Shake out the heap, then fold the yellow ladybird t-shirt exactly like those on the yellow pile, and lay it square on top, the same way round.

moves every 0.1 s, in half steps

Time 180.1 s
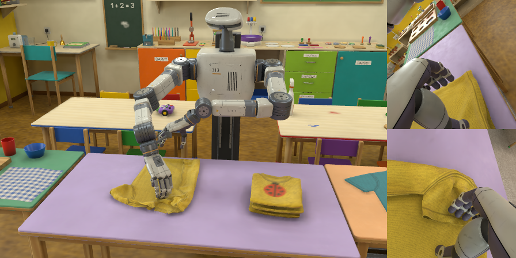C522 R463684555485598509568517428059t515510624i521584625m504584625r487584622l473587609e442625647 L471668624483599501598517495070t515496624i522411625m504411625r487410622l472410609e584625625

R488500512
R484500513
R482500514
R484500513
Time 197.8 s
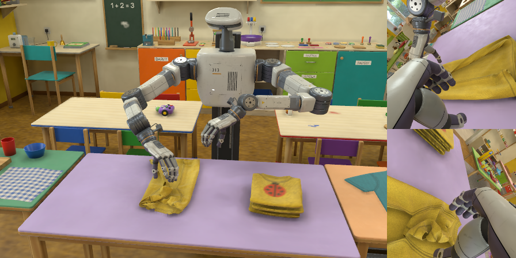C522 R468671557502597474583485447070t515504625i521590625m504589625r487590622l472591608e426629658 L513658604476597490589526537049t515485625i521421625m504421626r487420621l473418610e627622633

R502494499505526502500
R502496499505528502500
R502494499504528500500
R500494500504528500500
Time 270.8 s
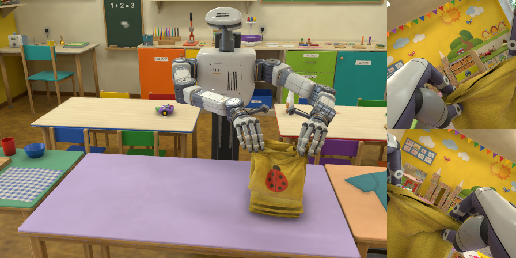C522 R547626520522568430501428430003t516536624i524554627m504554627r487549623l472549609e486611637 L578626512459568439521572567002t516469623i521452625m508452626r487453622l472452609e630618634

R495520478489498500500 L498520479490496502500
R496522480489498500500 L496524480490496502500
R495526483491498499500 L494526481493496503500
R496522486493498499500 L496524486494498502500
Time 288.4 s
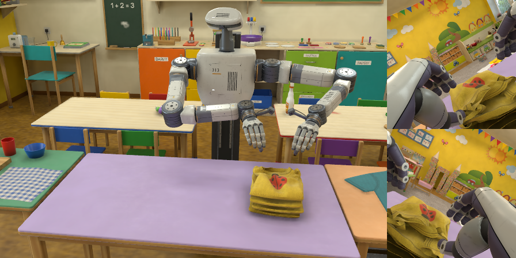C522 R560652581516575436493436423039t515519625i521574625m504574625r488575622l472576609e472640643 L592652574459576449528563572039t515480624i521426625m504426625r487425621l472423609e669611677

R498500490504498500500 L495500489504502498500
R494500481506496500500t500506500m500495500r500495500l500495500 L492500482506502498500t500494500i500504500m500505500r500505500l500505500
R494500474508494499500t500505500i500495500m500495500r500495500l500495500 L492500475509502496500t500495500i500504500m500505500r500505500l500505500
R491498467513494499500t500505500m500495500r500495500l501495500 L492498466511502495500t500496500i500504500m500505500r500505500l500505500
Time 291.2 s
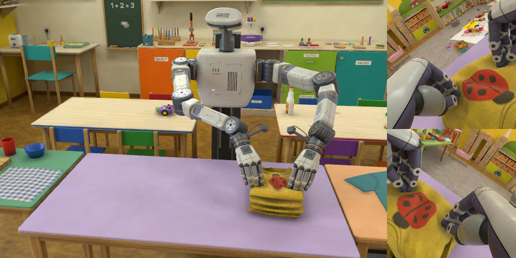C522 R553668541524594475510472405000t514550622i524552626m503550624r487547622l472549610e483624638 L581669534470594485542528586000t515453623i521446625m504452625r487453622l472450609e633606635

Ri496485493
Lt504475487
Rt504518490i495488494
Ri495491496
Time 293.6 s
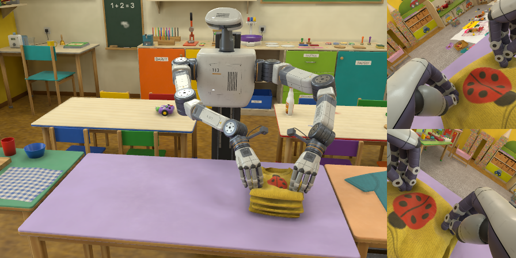C522 R552669538524594475510472405000t514559618i522547623m503548623r488547622l472548610e486625639 L581670532470594484542528586000t515453623i518445626m505452624r487454621l472451609e632609634

R498502490 L496502491
R497502493 L497502493
R498502494
hold
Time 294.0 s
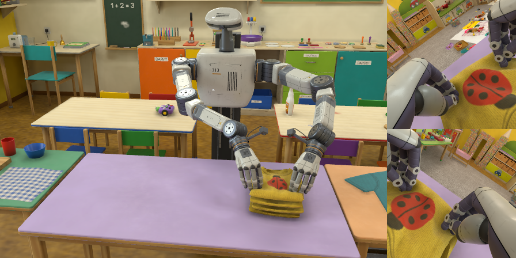C522 R552669537524594475510472405000t514559618i522547623m503548623r488547622l472548610e488625639 L580669531470594484542528586000t515453623i518445626m505452624r487454621l472451609e630610633

L499502498
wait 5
R499504498
hold
hold
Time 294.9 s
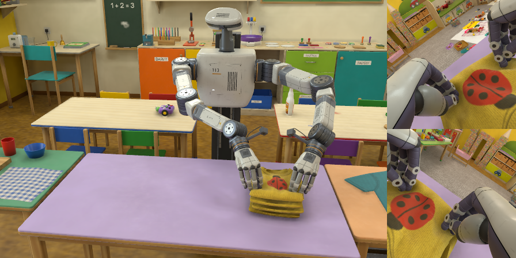C522 R552669537524594475510472405000t514559618i522547623m503548623r488547622l472548610e488625639 L580669531470594484542528586000t515453623i518445626m505452624r487454621l472451609e630610633

hold
R501496497t504508496i497493497m501498499r500502500l500502500 L499496498t504479489i502515493m500505497r500497501l500498500
R501490497t502491502i498504500m501506501r500507500l499510501 L499490498t502496496i502504497m499494500r500493500l499493501
R500482500t501472506i500517502m499516502r499517501l498518501 L500482500t501515501i501489500m499480503r499483501l499482501
R501474502t501466507i500520502m500516502r500519500l500517500 L501474502t500521502i500489500m499485501r499481500l500480500
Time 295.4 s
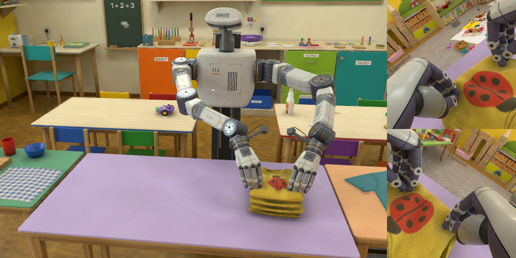C522 R552668537524594475510472405000t514558616i521548622m504551622r487555622l471558610e488624639 L580668531470594485542528586000t515455622i521443625m504445625r487446621l471442610e630609633

R499468503i501519503m500514502r500514500 L501466502t500521503i500488501m500489500r501486500l501487499
R500466506498500501500t501467509i501519504r501508499l501506499 L502466506t499512501m500494499r501492500l501494499
R502468516496502500500i501520505l501504499 L504468516496500502500
R505472528496502500500t501471509i501517505e461490495 L508472525494500502500r500498500
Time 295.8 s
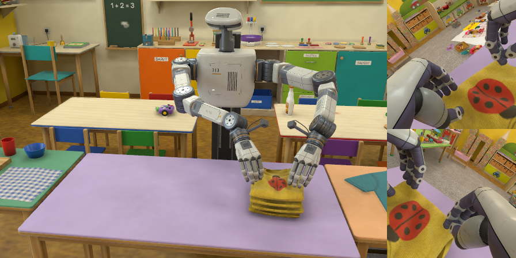C522 R552661538524593474510471405000t514557614i521549620m504553621r488569621l472570609e484621638 L580661532470594484542528586028t515475625i521431626m504432625r488431622l472429609e633604635

R507476536494504500500t501471510i501518506m500511504e457488496 L512474534494500502500t500501500
R507478543493504499500t500470509i502519507l500501500e454494500 L513478540494502502500
R508480544493504499500i502521507 L513482542493502505500
R507484543493502499500t499469508i503521507 L513484540493500505500e540480533
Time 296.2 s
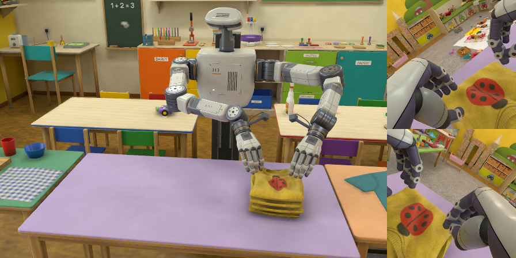C522 R553656546524592469507466406000t514556614i521548620m504554621r488570621l472572609e475620638 L583656540467592480542533585030t515476625i521431626m504431625r488430622l472429609e642600641

R508486540494502500500i503520507 L512488538494500502500e533474532
R506488541496504500500t499471507i503517505m500510503 L510488539494500502500e530476531
R506488541496504500500t500489502i499505501m500507501 L510488539494498502500e530482531
R506490541494504500500i498502500 L513488540e529478533
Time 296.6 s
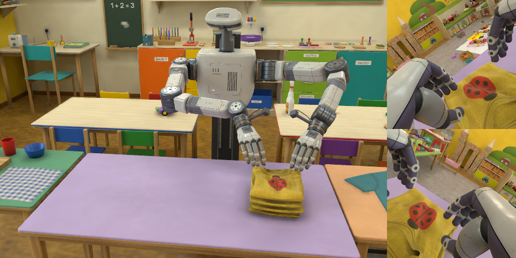C522 R554654554523590464505462408027t513525622i524569627m503566625r488570621l472572609e470621638 L585654547466591475540538583030t515476625i521431626m504431625r488430622l472429609e649595648

R509492542494504502500t501498501 L513490540496498502500e527478532
R507494543496504502500t501500501i499500499 L513494540494498502500e525478533
R506496541496504502500t501501501i499500499 L513496542494498500500
R506498541494504502500 L511498543494498500500
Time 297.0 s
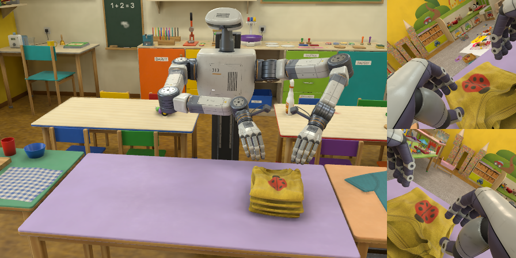C522 R556652563521589460502459409031t514523623i522570626m503569625r488570621l472572609e468622638 L588652556466589471538541583030t515476625i521431626m504431625r488430622l472429609e654590654

R507500543494504502500 L511498541494498500500
R507500543494504500500t501501501i499500499 L511502541494498502500
R507502536494502500500 L510502535494498502500e518492527
R504502531494502502500 L508502529496498500500e519504525
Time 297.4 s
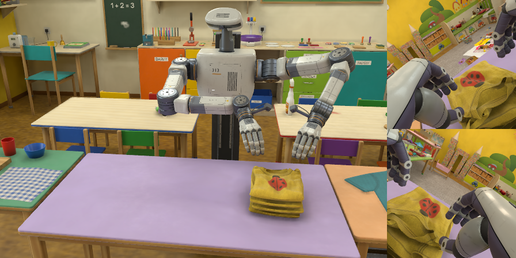C522 R557652571519587455501454411030t515524624i521570625m503569625r488570621l472572609e467624639 L590652563465587467537546581030t515476625i521431626m504431625r488430622l472429609e657586660

R503504523496502502500 L505504522497498499500
R502504516 L504502516497500499500
R501502508498500501500
R501500502 L501500502
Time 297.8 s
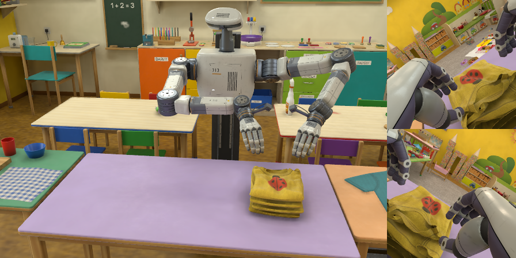C522 R557653574518587454500453412030t515524624i521570625m503569625r488570621l472572609e467625639 L591652567466587465536547580030t515476625i521431626m504431625r488430622l472429609e659587663

L500500500500500500500
hold
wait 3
R500498500
hold
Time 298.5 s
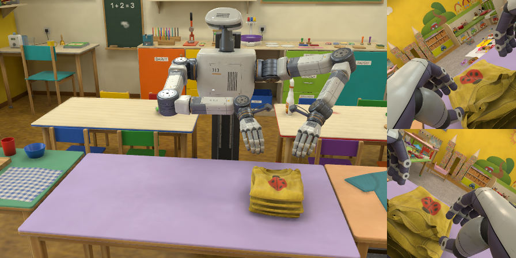C522 R557652574518586453500452412030t515524624i521570625m503569625r488570621l472572609e467625639 L591652567466587465536547580030t515476625i521431626m504431625r488430622l472429609e659587663

hold
hold
R500502500 L500502500t500511500i500489500m500489500r500489500l500489500
R499504498498500501500 L500504500t500520500i500480500m500485501r500480500l500480499
R498508496496500500500 L500506500502502499500m500485500
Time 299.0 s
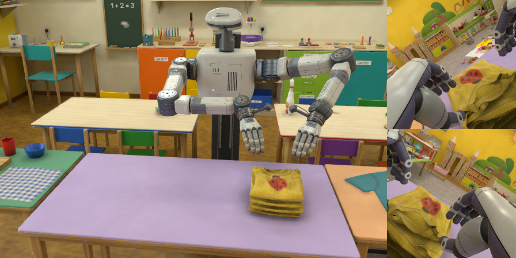C522 R557652574518586453500452412030t515524624i521570625m503569625r488570621l472572609e467626639 L591653567466587465536547580050t515485625i521420626m504421626r487420622l472417610e659587663

R498510494494502500500 L500508500m500489499
R500512494492502501500e500500500 L500510500504502498500m500494499
R500514494491500499500e504506500 L502512499504502498500m500497500
R499514492491500499500e501508502 L502512499504504498500l501501500
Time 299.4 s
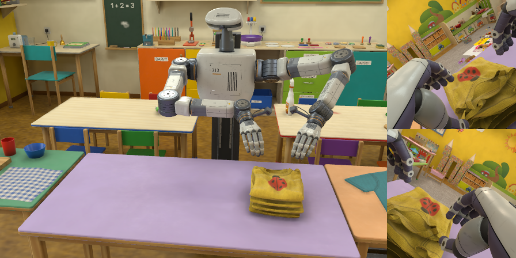C522 R557655573517584448500447415030t515524624i521570625m503569625r488570621l472572609e467627639 L591655567466588467538545581069t515496625i521411626m504411625r488411622l472409608e659588662

R496516491491502499500 L502512499504504498500
R499516492491502499500 L500512500
R500518494489502500500 L500514500504502498500l500501501
R497518493489502500500 L500512500504504498500
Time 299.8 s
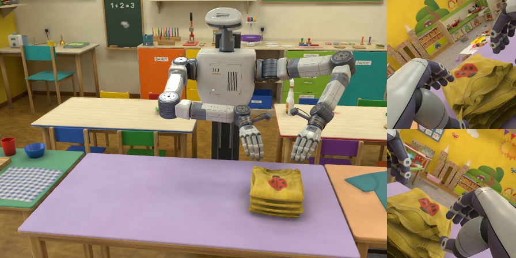C522 R557658571517580442499442419030t515524624i521570625m503569625r488570621l472572609e468629640 L591657567466589470540543581070t515496625i521411626m504410625r488410622l473410609e659590662

R497518493489502500500 L499510498504504498500l499500500
R498520494491502499500 L499512498504504498500l500498500
R500518496492502501500 L499512498504504498500
R500516494492500501500 L500514500504504498500e501514497
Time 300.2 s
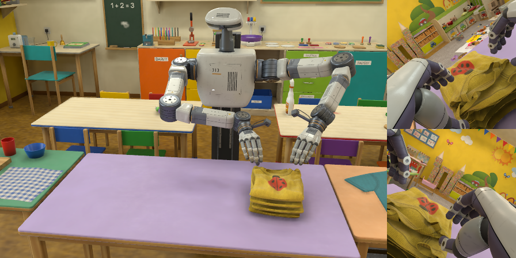C522 R556661569516576437498436423030t515524624i521570625m503569625r488570621l472572609e469633641 L591660567466590473543540581070t515496625i521411626m504410625r488410622l473409609e659591661

R499514492494500500500 L500514500503502497500e500516496
R497514493496500500500 L500514500503502497500l500501500e501516497
R499510492496500500500 L499514498504502498500e501516497
R498508490 L500518500504504498500l500501501e500520496
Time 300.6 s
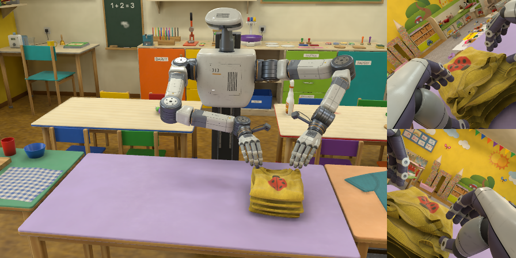C522 R556664568516573434498433425030t515524624i521570625m503569625r488570621l472572609e469635642 L591663567467591476545537581070t515496625i521411626m504410625r488410622l473410608e659595660

R500506489 L502518499l500501501
R498506490 L500520500
R498504490 L500518500l500499500
R496500486 L500518500
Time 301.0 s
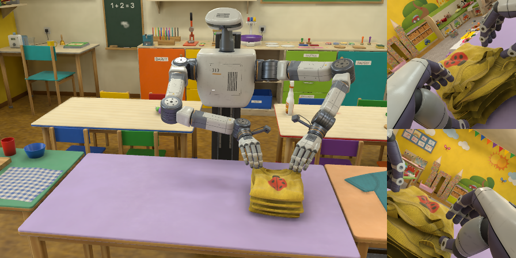C522 R556665565516573434498433426030t515524624i521570625m503569625r488570621l472572609e470635642 L591667567468592477547536581070t515496625i521411626m504410625r488410622l473410609e659598659

R498500486 L500516500
R499500487 L500516500
R498500490498500501500 L500514500
R497500493 L500510500
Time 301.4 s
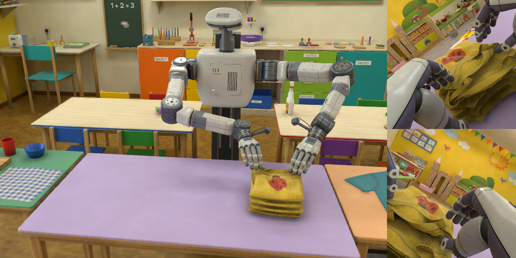C522 R555665563516573433498433426030t515524624i521570625m503569625r488570621l472572609e470635642 L591670567468592477546536581070t515496625i521411626m504410625r488410622l473410609e659600659

R498500494 L500506500
hold
hold
L500500500
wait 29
R499500498502500499500t500501500i500499500m501499500l500499500
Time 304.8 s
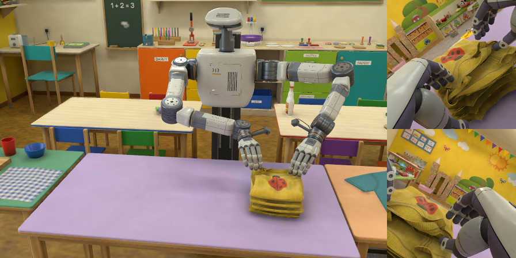C522 R555665562515573433498432426030t515524624i521570625m503569625r488570621l472572609e470635642 L591671567468592477546536581070t515496625i521411626m504410625r488410622l473410609e659601659

R501502497510500498500t500505500i500496500m501495500r500496500l500495500e500486496
R500504496519500499500t500505500i500496500m500495500
R501504497526500500500t500505500i500495500m500495500r500496500l500495500
R499504498528500499500t500505500i500495500m500495500r500496500l500495500
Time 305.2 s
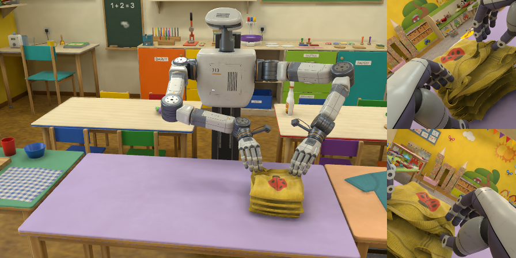C522 R555666562516580442498441419020t515529625i521565625m504564625r488566621l472567609e470632641 L591671567468592477546536581070t515496625i521411626m504410625r488410622l473410609e659601659

R499504498526500500500t500504500i500495500m500495500r500496500l500495500
R498504496523500499500t500505500i500495500m500495500r500496500l500495500
R500504500517500499500t500505500i500495500m500495500r500496500l500495500
R502502504t500505500i500495500m500495500r500496500l500495500
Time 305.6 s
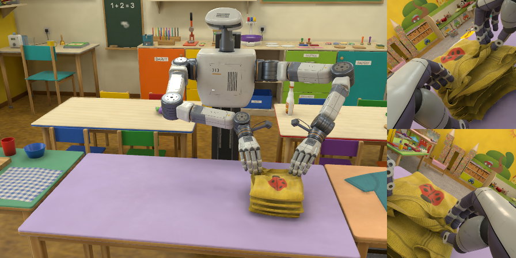C522 R555667562517588455497455411008t515535625i521559625m504558625r488561621l472560609e471630640 L591671567468592477546536581070t515496625i521411626m504410625r488410622l473410609e659601659

R500502506t500505500i500495500m500495500r500496500l500495500
R500502506t500505500i500495500m500495500r500496500l501495500
R500504504t500506500i500494500m500494500r500496500l501495500
Rt500507499i500494499m500494499r500496500l500495500
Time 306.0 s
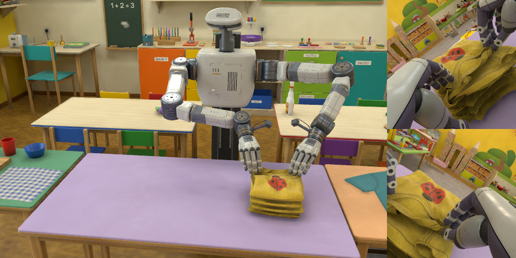C522 R555668563516588456497456410001t515538626i521555626m504553627r488556621l473554609e471630640 L591671567468592477546536581070t515496625i521411626m504410625r488410622l473410609e659601659

R499502503t500508499i500492498m500493499r500496500l500495500
Rt500511497m500495498r500492500
Rt502523491i499487495m501492496
Rt503534485i498481492m501489494
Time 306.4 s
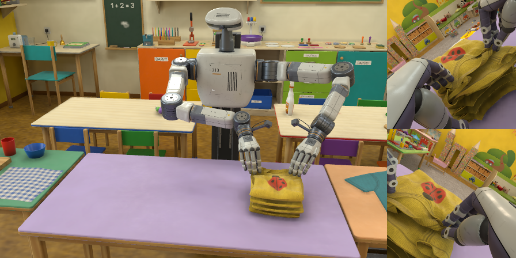C522 R555668564516588456497456410000t515538626i522553626m504552627r488548622l472549609e471630640 L591671567468592477546536581070t515496625i521411626m504410625r488410622l473410609e659601659

Rt503536483i497480491m501488493
hold
hold
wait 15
R500500500498500501500
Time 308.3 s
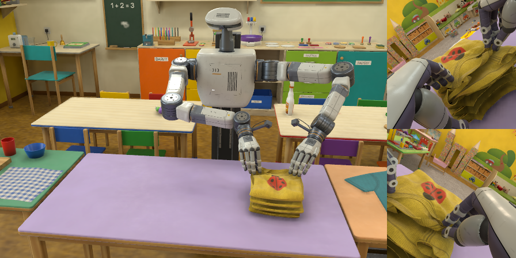C522 R555668564516588456497456410000t515539626i522553626m501551627r488547621l472549609e471630640 L591671567468592477546536581070t515496625i521411626m504410625r488410622l473410609e659601659

R501498502 L501500502
R500496504496500500500
R500494506494500500500 L502502504
R499494509494500500500 L503502503
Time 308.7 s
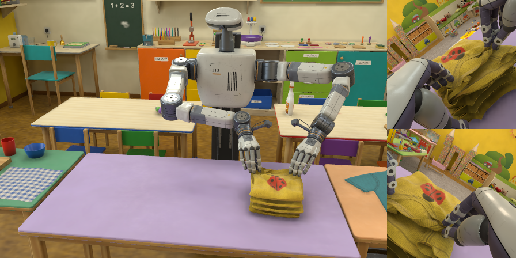C522 R555667564516587453497453412000t515539626i522553626m501551627r488547621l472549609e470631640 L591671567468592477546537581070t515496625i521411626m504410625r488410622l473410609e659601659

R501496508494500500500 L503502503
R501498508494500500500e494496500 L503500503
R499500509494500500500 L502500504
R499498509494500500500 L502500504
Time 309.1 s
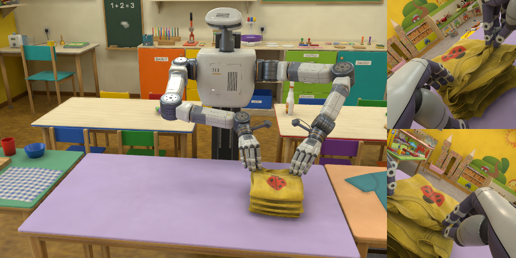C522 R555666566516585449498449414000t515539626i522553626m501551627r488547621l472549609e469630640 L592671568468592477546536581070t515496625i521411626m504410625r488410622l473410609e660601660

R499500509496500500500 L502500504
R499500509496500500500 L502500506
R500500511496500500500 L504500505
R501500513496500500500 L504500505
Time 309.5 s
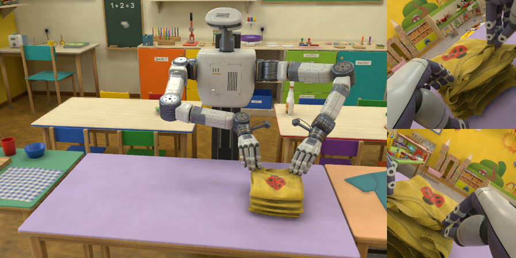C522 R555666568516583447498446416000t515539626i522553626m501551627r488547621l472549609e468632641 L592671569468592477546537581070t515496625i521411626m504410625r488410622l473410609e660601661

R500500511 L502500506
R500500511496500502500 L502500506
R500500511 L504500505
R499500509497500499500
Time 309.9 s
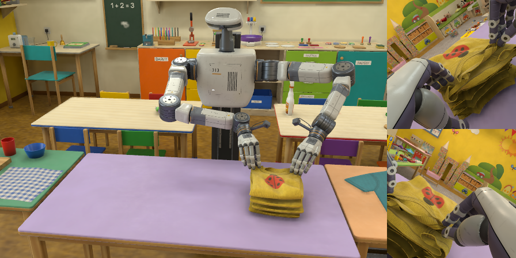C522 R555666570516582444498444417000t515539626i522553626m501551627r488547621l472549609e468633641 L593671570468592477546537581070t515496625i521411626m504410625r488410622l473410609e661601662

hold
R501500502
R501500502
L501500502
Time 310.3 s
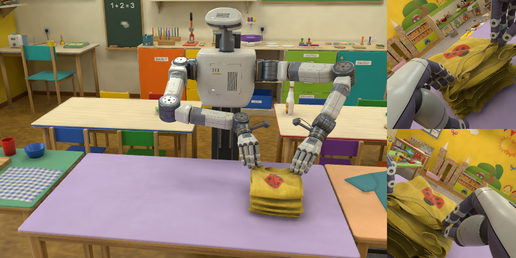C522 R555666570516581444497444417000t515539626i522553626m501551627r488547621l472549609e468633641 L593671570468592477546536581070t515496625i521411626m504410625r488410622l473410609e661601662

hold
hold
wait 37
R501500502498500501500
R500502504
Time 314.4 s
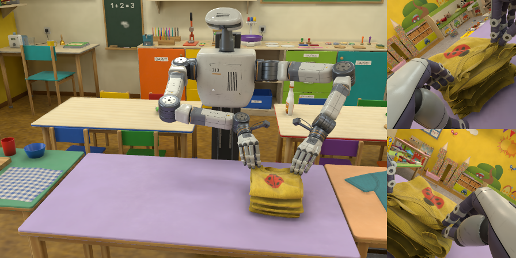C522 R555666571516581443498443418000t515539626i522553626m501551627r488547621l472549609e468633641 L593671570468592477546536581070t515496625i521411626m504410625r488410622l473410609e661601662

R500502506496500502500
R500502504496500500500 L501500502
R500502506496500500500
R500502506496500500500 L501500502
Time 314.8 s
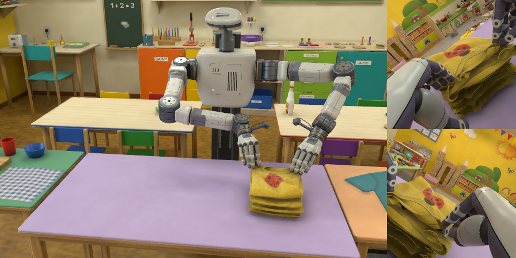C522 R555667572516579441498441419000t515539626i522553626m501551627r488547621l472549609e467634642 L593671570468592477546536581070t515496625i521411626m504410625r488410622l473410609e661601662

R500502506 L501500502
R500502504496500502500
R499500503
hold
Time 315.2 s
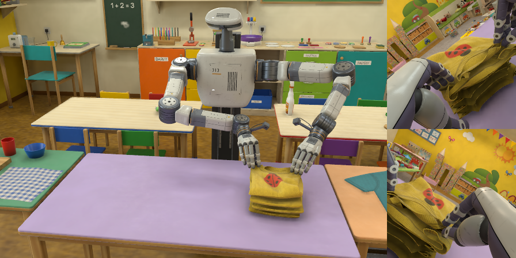C522 R555667573516578440498439421000t515539626i522553626m501551627r488547621l472549609e467635642 L593671571468592477546536581070t515496625i521411626m504410625r488410622l473410609e661601663

hold
R501500497
R500498496t503526489i498487495m503495497r499504501l499505501 L501496502
Rt501505497i499504500m502506499r499512502l498511501 L501494502
R499496498t500487499i499514499m501515499r499520501l500521500 L500490500498498501500
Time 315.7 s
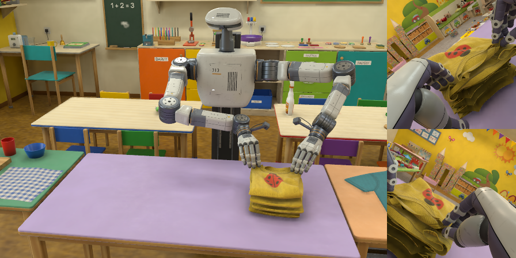C522 R555666572516578440498439421001t515540625i522555627m503556626r487555623l471557610e467635642 L594670571468592477546537581070t515496625i521411626m504410625r488410622l473410609e662601663

R499496498t500483499i499516499m501513499r500515500 L500486500
R500494500i499514499m501512499r501508499l501510499 L500484500
R501494502t500493500i500506500m501506500r501505499l501504499 L501482502498500501500
R502494504t500499500i500501500m500503500 L501482502
